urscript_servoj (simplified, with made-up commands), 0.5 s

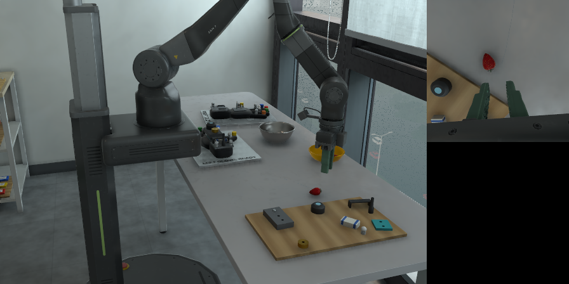R joints 30 59 81 0 41 18, 496 -322 93, 0 0 -100, 74 67 0, 24. Torso joints 525. Base. Camera -165 -1411 637, 26 90 -35, 96 -28 0
servoj([0.5151, 1.0214, 1.4100, 0.0029, 0.7123, 0.3155])
rq_move(200)
set_torso([0.525])
set_base([0.000, 0.000, 0.0000])

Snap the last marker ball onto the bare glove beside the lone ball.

servoj([0.7418, 1.1913, 1.0404, -0.0040, 0.9075, 0.0937])
